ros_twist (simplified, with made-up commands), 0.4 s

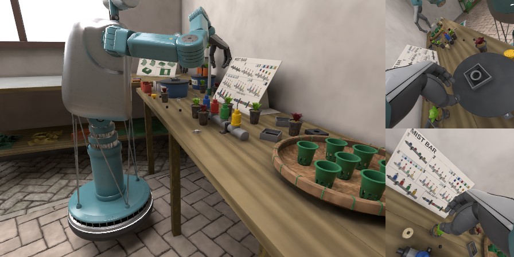R 547 -231 992, 0 0 -100, 99 -17 0, 30, tips 15 24 125, 23 69 126, 6 69 125. L 538 261 919, -2 2 -100, -12 99 2, 32, tips 15 -23 124, 24 -70 126, 7 -70 125. Base. Camera 27 -1213 1078, 35 87 -34, 93 -37 1

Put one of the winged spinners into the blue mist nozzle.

right_twist: {linear: {x: 0.000, y: 0.000, z: 0.000}, angular: {x: 0.00, y: 0.00, z: 0.00}}
right_gripper: {position: 0.030}
right_thumb: {thumb_x: 0.000, thumb_y: 0.000, thumb_z: 0.000}
right_index: {index_x: 0.000, index_y: 0.000, index_z: 0.000}
right_middle: {middle_x: 0.000, middle_y: 0.000, middle_z: 0.000}
left_twist: {linear: {x: 0.000, y: 0.000, z: 0.000}, angular: {x: 0.00, y: 0.00, z: 0.00}}
left_gripper: {position: 0.032}
left_thumb: {thumb_x: 0.000, thumb_y: 0.000, thumb_z: 0.000}
left_index: {index_x: 0.000, index_y: 0.000, index_z: 0.000}
left_middle: {middle_x: 0.000, middle_y: 0.000, middle_z: 0.000}
cmd_vel: {linear: {x: 0.002, y: 0.035}, angular: {z: 0.000}}
